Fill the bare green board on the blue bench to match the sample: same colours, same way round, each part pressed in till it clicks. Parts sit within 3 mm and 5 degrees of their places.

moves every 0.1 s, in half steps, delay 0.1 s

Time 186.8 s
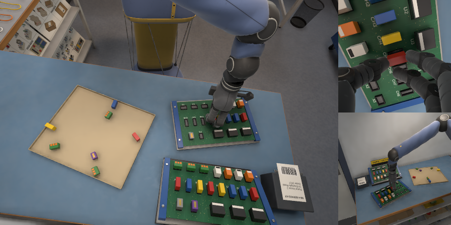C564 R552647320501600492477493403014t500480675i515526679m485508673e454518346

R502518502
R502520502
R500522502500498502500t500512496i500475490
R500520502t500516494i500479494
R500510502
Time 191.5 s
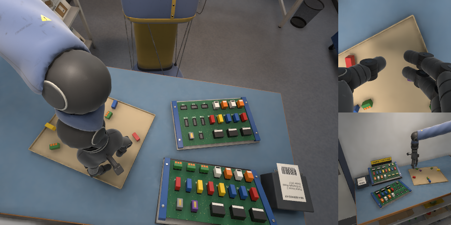C564 R460642274500600500419500441027t500474676i515524678m485524678e390523353

R445524476500512500500e485524495
R468516485500508500500e494514497
R483506492
R494500499498502502500
hold
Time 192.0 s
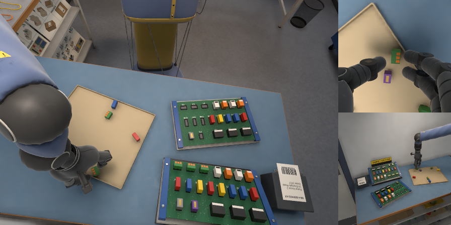C564 R449647269500600501415501448027t500474676i515524678m485524678e387526353

hold
hold
R504506502500498500500
R504516502500496500500
R502524502
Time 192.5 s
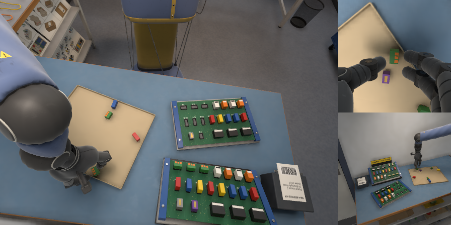C564 R449648269500600500415500448027t500474676i515524678m485524678e387526353

R502526504t500503500i500497500m500497500
R502520504t500503499i500497499m500498499
R502512502t500503500i500498500m500498500
Rt500504499i500497499m500497499
Rt500508498i500494499m500494499
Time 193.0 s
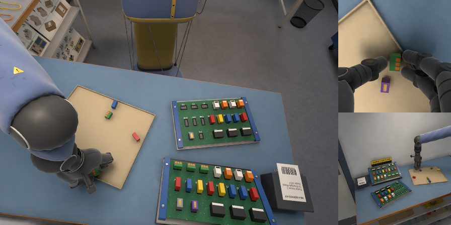C564 R449654269500600500415500447022t500477676i515521677m485522677e388530351

Rt500511496i500491498m500492498
Rt500515494i500487496m500488496
Rt500516493i500486495m500487495
R502494504t500516493i500485495m500486495
R502488504
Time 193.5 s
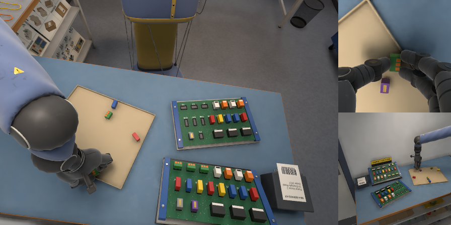C564 R449655269500600500415500447013t500483675i515518677m485518677e388530351

R502474502
R502462502
R500460504
R500468504
R502480502
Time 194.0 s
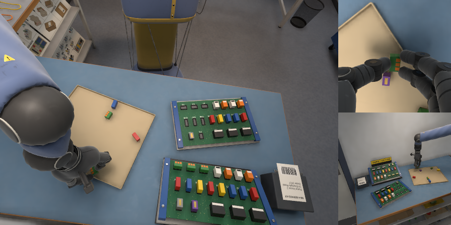C564 R449648269500600500415500447012t500483675i515518677m485517677e387526353

hold
hold
hold
R509490509500506500500
R520480518500512500500
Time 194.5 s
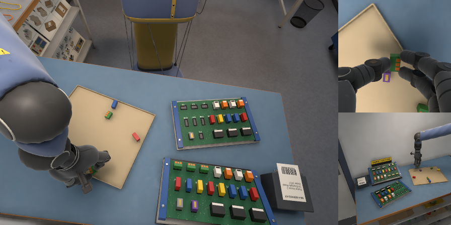C564 R449646269500600500415500447012t500483675i515518677m485517677e387525353

R535470530498524500500
R551464543498536500500
R566462555500548500500
R577464562500556500500e516494496
R581472564500558500500e521496494
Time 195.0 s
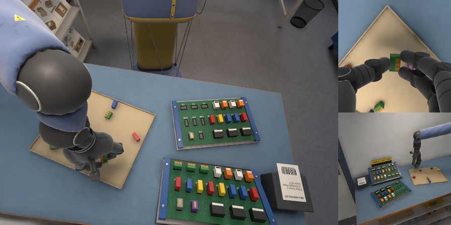C564 R460638278500600499404499473012t500483675i515518677m485517677e387523354

R581478566502558500500e532484495
R579488566502558500500e538478494
R582494568502558500500e539492488
R582498568502558500500e541490490
R579498566500558500500e548480493
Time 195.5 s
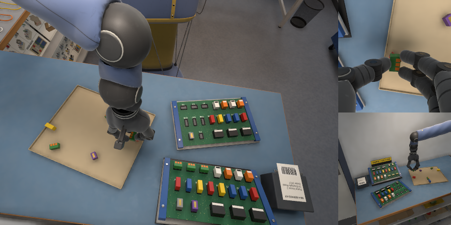C564 R482634296498600499404499529012t500483675i515518677m485517677e396518353

R581496566500558500500e545492489
R581498566502560500500e542510481
R579504566502558500500e546514481
R579510564502558500500e557492490
R581516566502558500500e561494490
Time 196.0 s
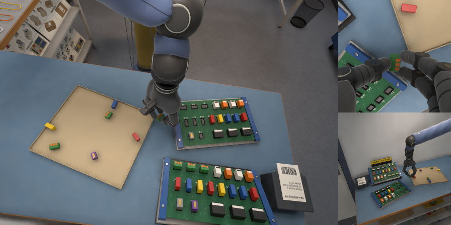C564 R506635315498600501439498579012t500483675i515518677m485517677e413515350

R579518566500558500500e556514482
R568524557500550500500
R555522547502542498500
R540518532502528498500
R524512522500516500500
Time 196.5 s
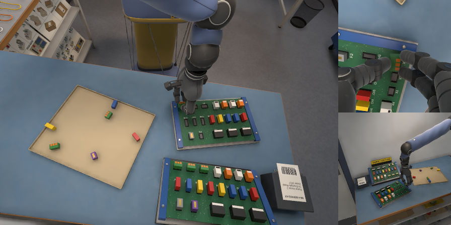C564 R524640329498600502480498598012t500483675i515518677m485517677e425519346

R513504513500508500500
hold
hold
hold
R498508502
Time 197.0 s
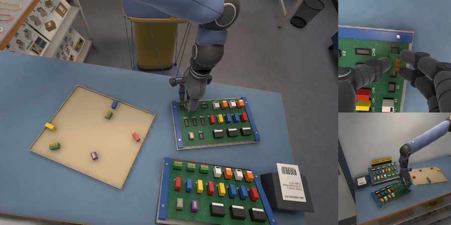C564 R527642332498600502487498599012t500483675i515518677m485517677e427521344

R496518502502502500500
R498524502
R500524502
R500522502
R502520502
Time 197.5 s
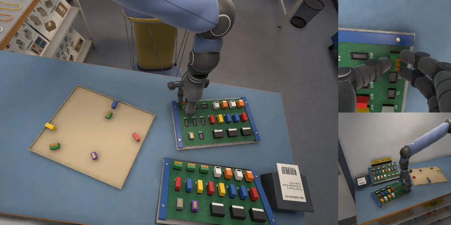C564 R526648332498600503488497599012t500483675i515518677m485517677e427525342

R502518502e504510496
R500522502
R500522502
R500516502
R500504502
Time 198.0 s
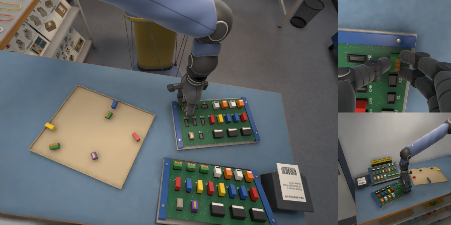C564 R526650332498600503488497599012t500483674i515517676m485517676e428526342

R500490502
R500488502
hold
hold
R502494502t500515494i500487495m500489496
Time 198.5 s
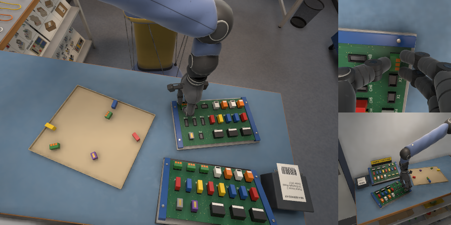C564 R526649332498600503488496599012t500482675i515517677m485517677e427525343

R502496502t500511496i500491497m500492497
Rt500504499i500497499m500497499
Rt500499500i500501500m500501500
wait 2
R500498504
hold
Rt500501499
hold
R502494502
R502488502t500502499
R502478502
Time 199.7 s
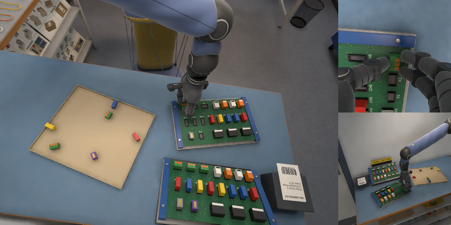C564 R526649332498600503488497599016t500480675i515519678m485519677e427525343

R500468504t500501500i500501500
R496462500t500495501i500504500m500504500
R490458497t500494502m500504501
R473456491500498500500i500504500m500504501e471474515
R452460483t500497501m500503501e454474519
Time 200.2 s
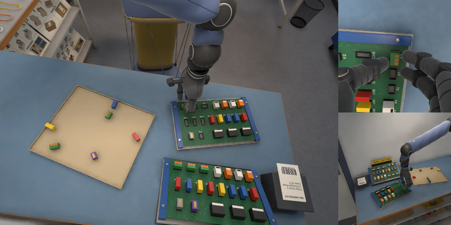C564 R525641331498600503488497599021t500478675i515522677m485521677e425520345

R431466475500498500500i500501501
R416476471500496500500e432472527
R406484468500496500500t500499500e433460535
R408490467498496500500e433476531
R408496467498496500500e428500524
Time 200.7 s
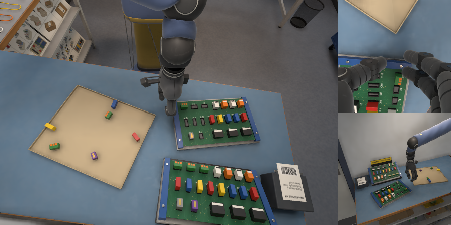C564 R504633324499600503485497599026t500475676i515524678m485524678e407511353

R406498466e428508522
R406496466500496502500e430506523
R406498466498496502500e434508523
R406498468498496500500e434510525
R406496468e436510527
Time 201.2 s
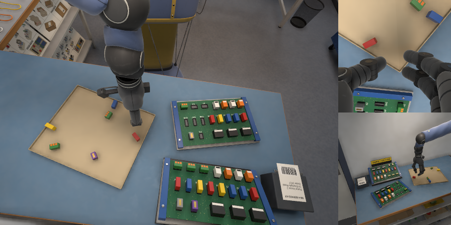C564 R478633314499600502481498598027t500475676i515524678m485524678e387511360

R406496466498496502500e442510526
R406496466498496502500e446512526
R408500467498498502500e442526522
R406506468498496500500
R404514466
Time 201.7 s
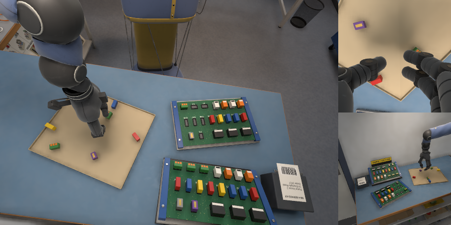C564 R451633304500600501478499598027t500475676i515524678m485524678e370515368

R406522468498498502500
R408528467498496502500
R408532467498496502500e465526514
R414532469498496500500e469524513
R427530475e475524509
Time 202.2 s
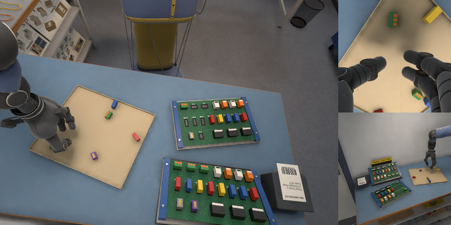C564 R421642294500600501474499597027t500475676i515524678m485524678e355524375

R444524482496498502500
R467514487
R485506495
R496502500
R500498502
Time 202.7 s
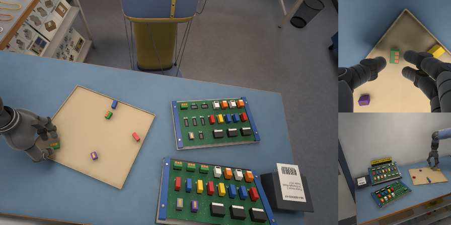C564 R410647290500600500473500596027t500475676i515524678m485524678e352527376

R500496502500500500500
hold
hold
R504506502
R504516504500502500500
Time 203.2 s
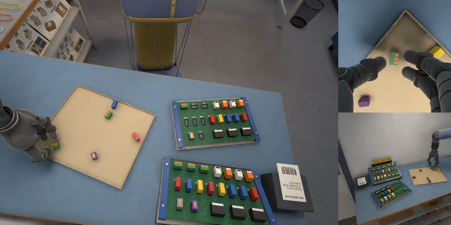C564 R410648290500600500473500596027t500475676i515524678m485524678e352527376

R502524504e495532490
R502526502t500503500i500498499m500498500e489544491
R502520502t500503499i500497499e493536491
R502512502t500502500i500498500m500498500
Rt500503499i500497499m500498499
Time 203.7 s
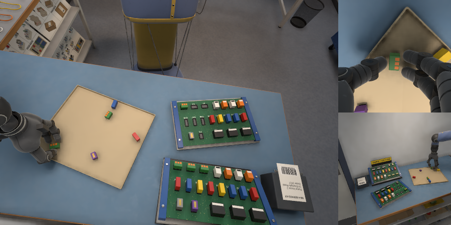C564 R410654290500600500473500596023t500477676i515522678m485522678e351534374

Rt500500501i500500501m500499500
Rt500502499i500498499m500497499
Rt500501501i500498501m500498501
Rt500504500i500495500m500497500
Rt500503501m500497501
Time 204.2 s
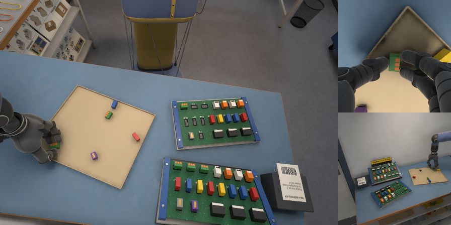C564 R410655290500600500473500596018t500479676i515520678m485520678e350534374

Rt500504500i500495500m500496500
Rt500502499i500498499m500499499
Rt500510496i500492497m500493497
Rt500517492i500487494m500488495
Rt500519492i500485494m500486495
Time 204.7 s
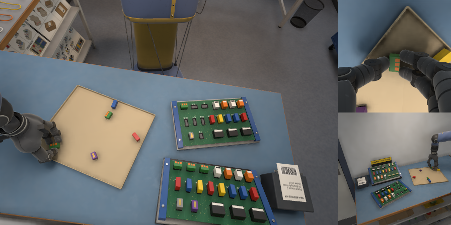C564 R410655290500600500474500596014t500481676i515517678m485518678e350534374

R502492502t500519491i500484493m500485494
R502486502
R500474504m500485494
R500464504i500484494
R502462502
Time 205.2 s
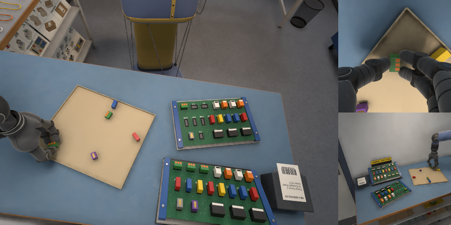C564 R410650290500600500474500596012t500483675i515517678m485517677e350532375

R504466502
R502478502
hold
hold
hold
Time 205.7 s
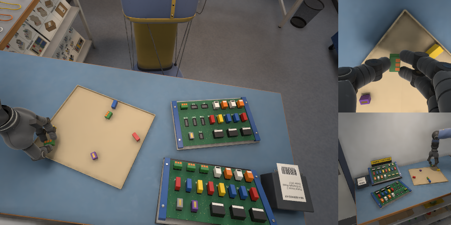C564 R410646290500600500473500596012t500483675i515517678m485517677e350531376

R511490505
R525480509
R544470518500502500500e517484492
R563464524
R582460530500504500500
